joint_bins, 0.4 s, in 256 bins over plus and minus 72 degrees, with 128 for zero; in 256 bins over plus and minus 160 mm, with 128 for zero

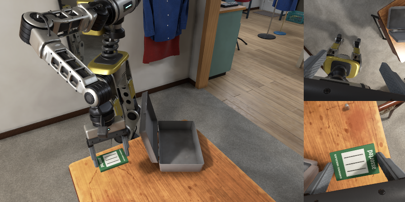R joints 55 103 -84 86 -89 50 -145, 285 -661 935, 17 -19 -97, -76 -66 0, 87. L joints 148 6 -95 83 -33 98 -101, 276 -41 1334, 0 0 -100, 0 -100 0, 110. Torso joints 482. Camera 530 -1071 1465, -22 79 -57, 96 27 0

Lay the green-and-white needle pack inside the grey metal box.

135 111 155 128 108 171 182 190 128 128 128 128 128 128 128 255 128
